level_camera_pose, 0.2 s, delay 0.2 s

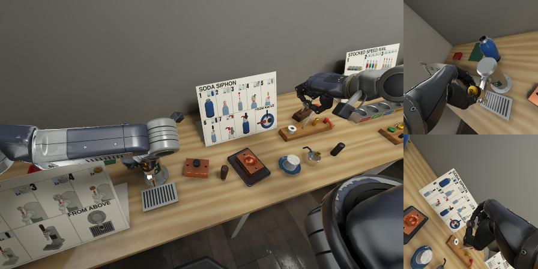R 320 349 428, 11 94 32, -54 -21 82, 9, tips 18 30 107, 18 62 108, 6 45 64, -10 42 58, -22 41 52. L -178 491 304, 0 100 1, 90 0 -44, 19, tips 13 -28 124, 23 -62 125, 6 -62 125, -10 -43 56, -22 -42 51. Base. Head -17 49. Camera 725, 0 75 66, 100 0 0
R580587357511594532446479582009t500500500i500500500m500500500r500500500l500500500 L455623326500600501590500456019t500500500i500500500m500500500r500500500l500500500 B500500500 E500500

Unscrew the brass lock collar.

R580587357511594532446479582005t499501499i501495498l501499501 L456623326500600500595500467025t500504500i501496500m500497500r500501501 E501500
